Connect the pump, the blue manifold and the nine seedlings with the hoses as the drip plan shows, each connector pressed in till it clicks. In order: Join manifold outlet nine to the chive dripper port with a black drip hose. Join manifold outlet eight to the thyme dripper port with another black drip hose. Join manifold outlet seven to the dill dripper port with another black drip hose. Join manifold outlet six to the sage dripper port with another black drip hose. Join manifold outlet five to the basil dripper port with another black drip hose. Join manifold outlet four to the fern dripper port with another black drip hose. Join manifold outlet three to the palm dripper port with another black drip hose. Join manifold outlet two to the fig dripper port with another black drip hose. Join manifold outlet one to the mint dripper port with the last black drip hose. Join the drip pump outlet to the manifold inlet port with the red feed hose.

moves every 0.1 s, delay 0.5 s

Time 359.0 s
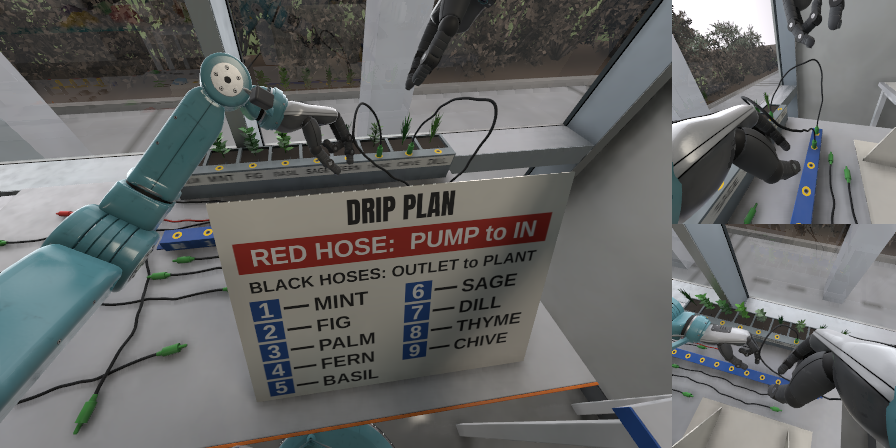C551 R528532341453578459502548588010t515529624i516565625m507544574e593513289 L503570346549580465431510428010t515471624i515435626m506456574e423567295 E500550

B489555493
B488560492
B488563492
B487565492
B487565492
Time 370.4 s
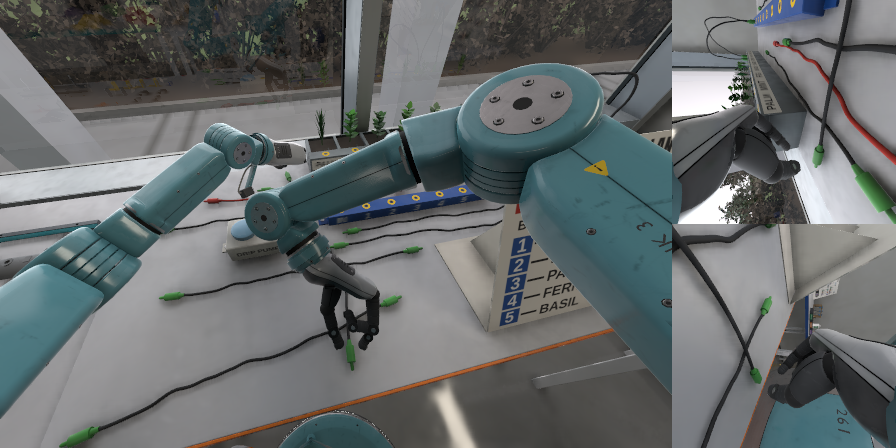C551 R506599274499571429600496495010t515529624i516565625m507544574e541531299 L470599387485571569403503475010t515471624i515435626m506456574e416573290 E500550

R499504500501498500500e498506500 L498517499
R500507500e501510500 L500517500
R500512500e503517501 L500514500
R500510500e504516501 L500509500
R500506500e503512500 L500506500
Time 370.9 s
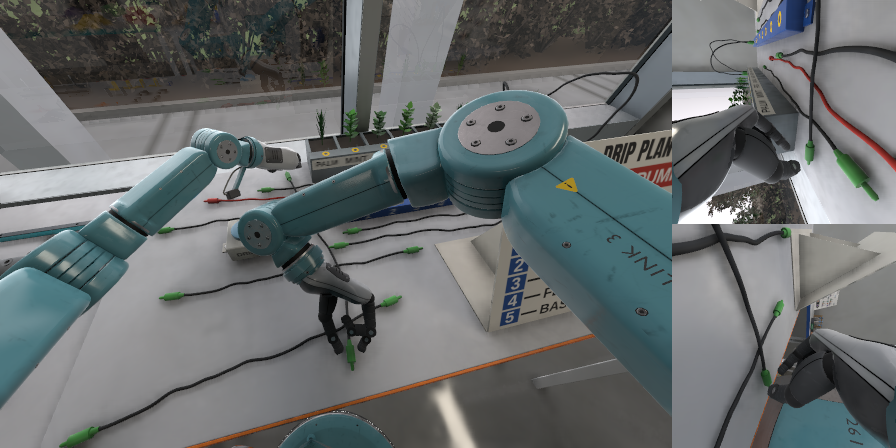C551 R506604274507570429600496506010t515529624i516565625m507544574e538536299 L467601385495570571401503490010t515471624i515435626m506456574e411573289 E500550

L500503500
R500502500500500500500
hold
Rt502502500i500498500 L500502500t502498501i500504500
Rt502504500i500496500 Lt502496500i501506500
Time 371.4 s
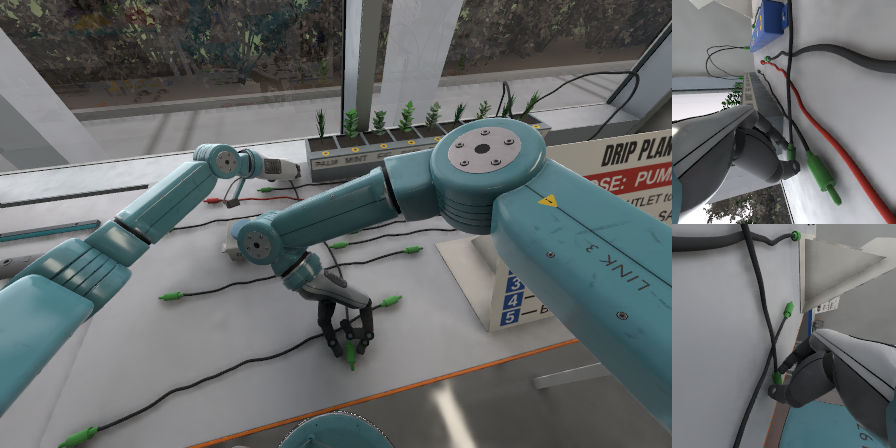C551 R505608274508571430600496508010t514529624i516565625m507544574e539542299 L467608384497571571400504492010t514471624i515435626m506456574e412576287 E500550

Lt502495500i501506500
Rt502504500i501495500 Lt502494500i501507500
Rt502504500i501494500 Lt502495500i501507500
Ri501494500 Lt502497499i501505498
Rt502504500i501493499 Lt502492497i502510496m500500498
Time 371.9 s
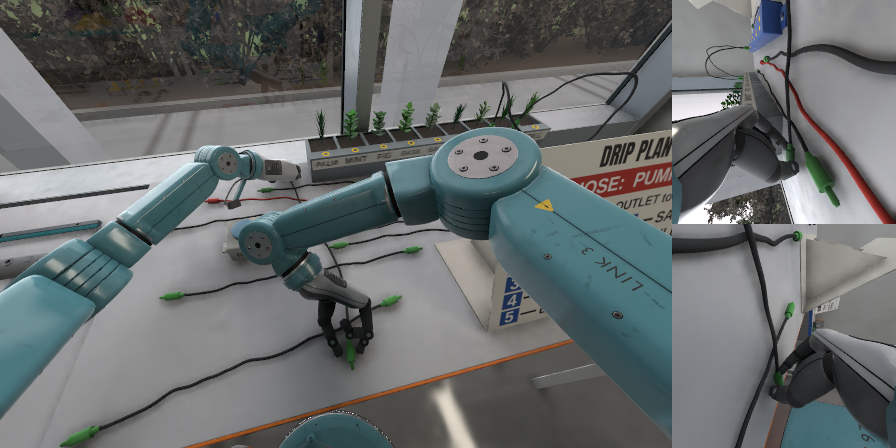C550 R505609275508571430600496508009t513530624i515565625m507544574e539544299 L467609385497570571400504492009t513470625i515437626m506456574e412576287 E500550

Rt501504500i501491499 Lt503486495i503515493m500500497
Rt501501499i501493498 Lt503484495i503516494m500500497
Rt502507498i502488496m500500498 Lm500500497
Rt503513495i503483493m500500497 Lm500500497
Rt503515495i503482493m500500497 Lm500500497
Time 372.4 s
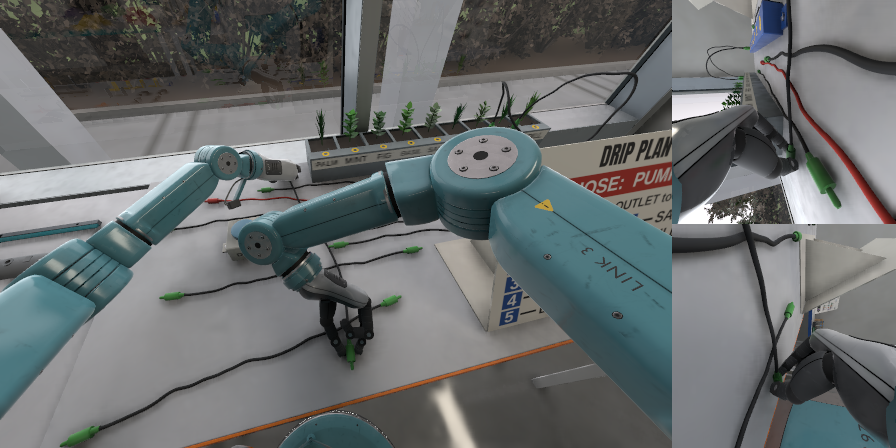C550 R505609275509571430600496508003t514534624i515562627m507544574e539544299 L467609385497570571400504492003t514467625i516441626m506456574e412576287 E500550

Rt503516495m500500497 Lm500500497
Rt502515495m500500497
Rm500500497 Lm500500497
Rm500500497
hold
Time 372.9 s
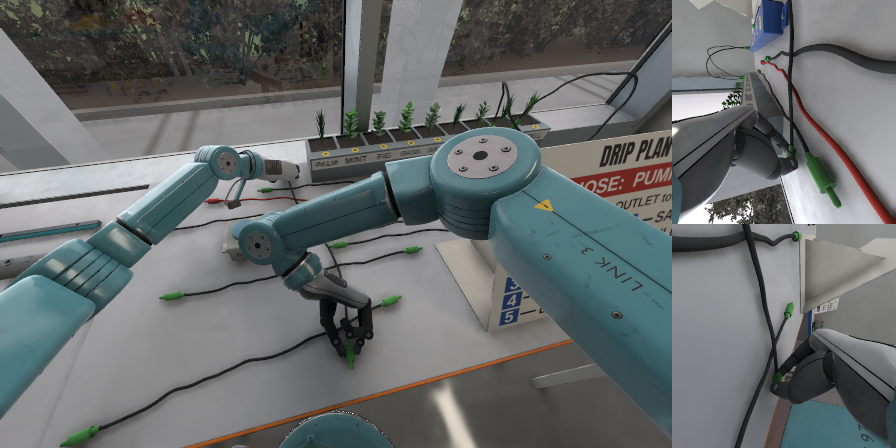C550 R505609275509571430600496508001t514535624i516559626m507544572e539544299 L467609385498570571400504492002t514466624i516442625m506456569e412576287 E500550

Rm500500497 Lm500500497
R498497506501500501500t503513496i503485495m500500497e503501501 L500498498
R496487517502500502500t502512496m500500497e504498502 L501488495498500500500t502487496i501513495m500499498
R496476528505499504500t502509497i502488496m500500497e506484502 L503478492496499499500t502490497i501510497
R498469534510499507500t501505499i500493498m500501498 L504472490494499497500t502494498i501506498
R502470534513499509500t501504499i500494498m500501500 L505475489492499496500t502495499i501505499m500500501
R505476529515500510500t501505499m500500502e524476504 L505481491491499496500m500501502
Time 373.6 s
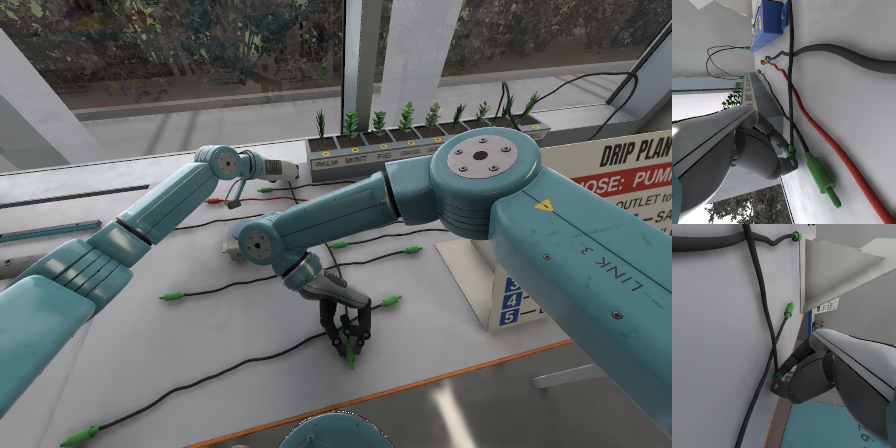C550 R505609275509571430600496508001t514535624i516558626m507544566e539544299 L467609385498570571400504492002t514466624i516442625m507456564e412576287 E500550

R507481523516500510500i501495498e527474502 L504488493491499496500i500505499m500501503
R508485519516500510500m500499502e526472500 L504490493492499496500
R509486516516500510500 L503493494492499496500
R510488514516500510500 L503495495492499497500
R511488515516500510500 L504495496491498497500
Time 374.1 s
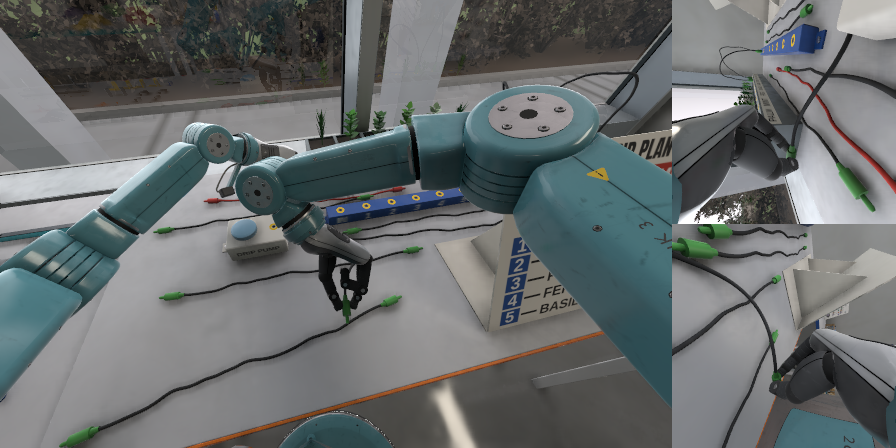C551 R505596290501581442599506510003t515534624i516558626m507545563e544535300 L469598379500577564401507490003t514467624i516442626m507455563e409572288 E500550

R512487515516500509500 L505495495491498496500
R514485517516500509500 L506495494491498496500
R515483518516500508500 L507495494491498496500
R517482520517500508500t499505498m500500501 L509494495490498496500m500500501
R518480522517499507500 L510494494489498496500i501504499
